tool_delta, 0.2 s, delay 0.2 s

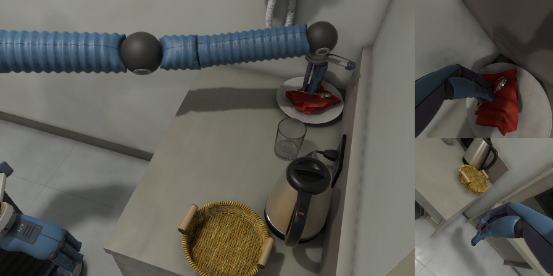R -302 711 288, -5 100 1, 98 5 -20, 20, tips 15 24 144, 23 59 142, 6 59 142, -11 60 137. L 329 810 866, -9 98 -20, -39 -22 -90, 0, tips 15 -34 144, 23 -48 141, 6 -50 142, -11 -45 137. Camera 1613, 0 77 64, 100 1 0

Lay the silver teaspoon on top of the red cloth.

R500500500500500500501t500500500i500500500m500500500r500500500 L502499502501500500499t501494500i499503499m500502499r500500500
